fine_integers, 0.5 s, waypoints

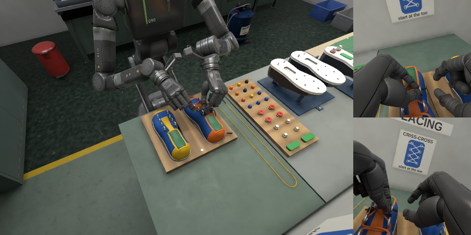R 582 -98 125, 66 35 -66, 74 -21 63, 4, tips 15 33 125, 16 61 126, 6 43 74, -10 40 66, -22 39 60. L 597 -50 111, 25 -46 -85, -97 -13 -21, 0, tips 14 -38 125, 16 -54 126, 7 -44 67, -9 -41 60, -21 -41 54. Base. Camera 928 -312 604, -56 24 -80, 45 89 -4
58173,-9845,12510,19721,18235,11676,401,1505,3294,12480,1575,6057,12583,602,4332,7435,-1015,4020,6606,-2160,3892,5958,59700,-5039,11132,20960,-19484,7657,0,1433,-3776,12474,1631,-5356,12569,664,-4379,6728,-948,-4073,6011,-2123,-4054,5421,0,0,0

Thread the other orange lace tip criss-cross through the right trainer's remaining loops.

58767,-9172,11777,21537,20237,11392,399,1457,3219,12396,1567,6049,12582,572,4338,7446,-1021,4032,6535,-2133,3888,5967,59705,-5029,11135,20962,-19485,7658,0,1512,-4312,12328,1713,-4843,12406,661,-4381,6719,-972,-4005,6069,-2053,-3980,5411,-2,-2,0
